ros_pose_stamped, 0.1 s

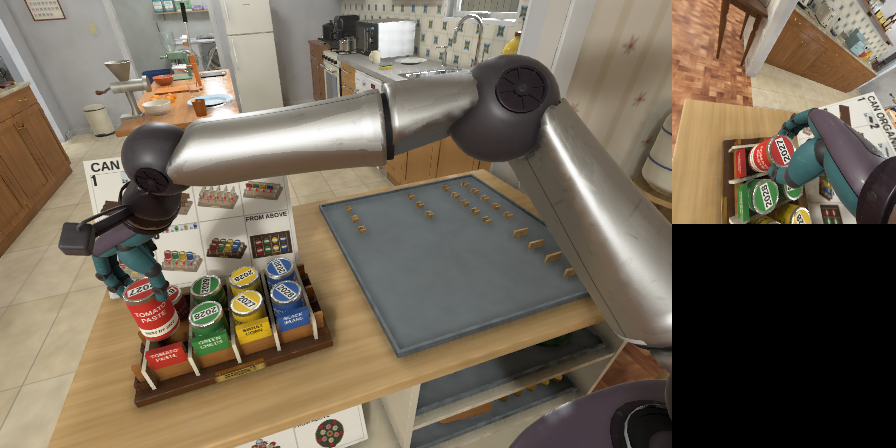R 455 566 184, -1 -1 -100, 56 83 -1, 47, tips 15 15 124, 24 77 125, 7 77 126, -10 43 56, -22 42 51. Base. Camera 32 382 528, 79 -22 -57, -30 -95 -5
pose: {position: {x: 0.4554, y: 0.5663, z: 0.1840}, orientation: {x: -0.294, y: -0.956, z: 0.005, w: 0.005}}
gripper: {position: 0.0473}
thumb: {thumb_x: 0.0151, thumb_y: 0.0146, thumb_z: 0.1244}
index: {index_x: 0.0236, index_y: 0.0767, index_z: 0.1249}
middle: {middle_x: 0.0069, middle_y: 0.0772, middle_z: 0.1257}
ring: {ring_x: -0.0102, ring_y: 0.0431, ring_z: 0.0558}
little: {little_x: -0.0220, little_y: 0.0419, little_z: 0.0509}
base: {forward: 0.0000, left: 0.0000, turn_left: 0.000}

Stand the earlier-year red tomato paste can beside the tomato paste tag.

pose: {position: {x: 0.4544, y: 0.5679, z: 0.1799}, orientation: {x: -0.294, y: -0.956, z: 0.002, w: 0.004}}
gripper: {position: 0.0326}
thumb: {thumb_x: 0.0163, thumb_y: 0.0295, thumb_z: 0.1223}
index: {index_x: 0.0228, index_y: 0.0695, index_z: 0.1239}
middle: {middle_x: 0.0068, middle_y: 0.0691, middle_z: 0.1237}
ring: {ring_x: -0.0106, ring_y: 0.0426, ring_z: 0.0555}
little: {little_x: -0.0216, little_y: 0.0419, little_z: 0.0508}
base: {forward: -0.0001, left: 0.0001, turn_left: 0.000}
